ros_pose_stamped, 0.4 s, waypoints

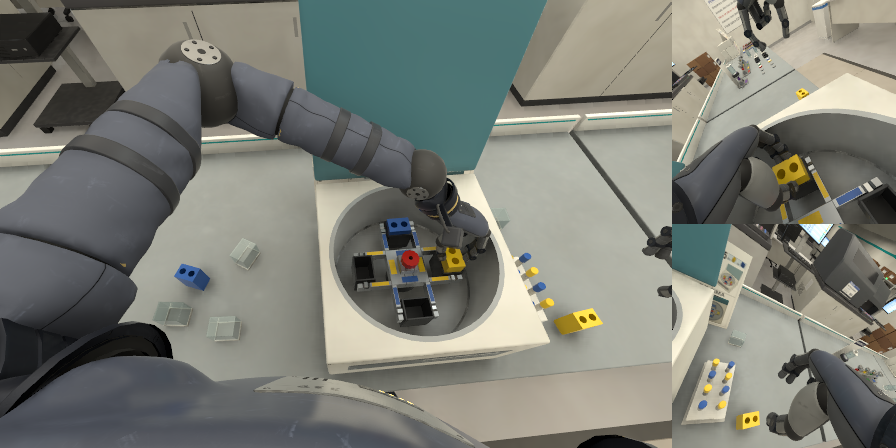R 377 -422 276, -1 0 -100, 99 -16 -1, 50, tips 15 14 124, 24 79 125, 6 79 125, -10 40 66, -21 39 60. L 405 -163 159, -17 -5 -98, -30 95 0, 27, tips 15 -25 124, 24 -66 125, 6 -67 125, -10 -42 56, -22 -42 51. Base. Camera 117 14 668, 51 11 -85, 21 -98 0
right_pose: {position: {x: 0.3775, y: -0.4224, z: 0.2763}, orientation: {x: -0.760, y: -0.649, z: 0.002, w: 0.002}}
right_gripper: {position: 0.0502}
right_thumb: {thumb_x: 0.0150, thumb_y: 0.0141, thumb_z: 0.1243}
right_index: {index_x: 0.0240, index_y: 0.0793, index_z: 0.1254}
right_middle: {middle_x: 0.0065, middle_y: 0.0793, middle_z: 0.1249}
right_ring: {ring_x: -0.0099, ring_y: 0.0403, ring_z: 0.0662}
right_little: {little_x: -0.0210, little_y: 0.0388, little_z: 0.0598}
left_pose: {position: {x: 0.4047, y: -0.1627, z: 0.1588}, orientation: {x: 0.151, y: -0.985, z: 0.013, w: 0.086}}
left_gripper: {position: 0.0272}
left_thumb: {thumb_x: 0.0147, thumb_y: -0.0245, thumb_z: 0.1242}
left_index: {index_x: 0.0235, index_y: -0.0665, index_z: 0.1253}
left_middle: {middle_x: 0.0063, middle_y: -0.0669, middle_z: 0.1251}
left_ring: {ring_x: -0.0101, ring_y: -0.0420, ring_z: 0.0561}
left_little: {little_x: -0.0220, little_y: -0.0419, little_z: 0.0509}
base: {forward: 0.0000, left: 0.0000, turn_left: 0.000}

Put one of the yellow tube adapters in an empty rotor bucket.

right_pose: {position: {x: 0.3775, y: -0.4221, z: 0.2765}, orientation: {x: -0.756, y: -0.655, z: 0.003, w: 0.002}}
right_gripper: {position: 0.0504}
right_thumb: {thumb_x: 0.0151, thumb_y: 0.0140, thumb_z: 0.1243}
right_index: {index_x: 0.0240, index_y: 0.0798, index_z: 0.1254}
right_middle: {middle_x: 0.0065, middle_y: 0.0788, middle_z: 0.1249}
right_ring: {ring_x: -0.0099, ring_y: 0.0404, ring_z: 0.0662}
right_little: {little_x: -0.0208, little_y: 0.0387, little_z: 0.0598}
left_pose: {position: {x: 0.4049, y: -0.1621, z: 0.1490}, orientation: {x: 0.154, y: -0.984, z: 0.016, w: 0.084}}
left_gripper: {position: 0.0127}
left_thumb: {thumb_x: 0.0176, thumb_y: -0.0505, thumb_z: 0.1162}
left_index: {index_x: 0.0218, index_y: -0.0530, index_z: 0.1213}
left_middle: {middle_x: 0.0054, middle_y: -0.0554, middle_z: 0.1201}
left_ring: {ring_x: -0.0106, ring_y: -0.0415, ring_z: 0.0568}
left_little: {little_x: -0.0217, little_y: -0.0419, little_z: 0.0507}
base: {forward: -0.0004, left: 0.0000, turn_left: 0.001}
